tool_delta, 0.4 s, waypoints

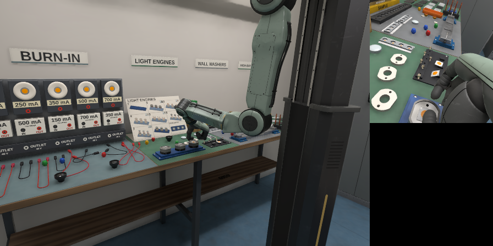R 65 374 1117, -16 94 31, 88 -1 47, 11, tips 22 35 129, 24 78 131, 8 52 88, -13 48 79. Base. Camera 1233, 0 24 97, 100 -2 0

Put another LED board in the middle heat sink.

R505581492496483510501t500499500i500499500m500500501r500500501 B500500500
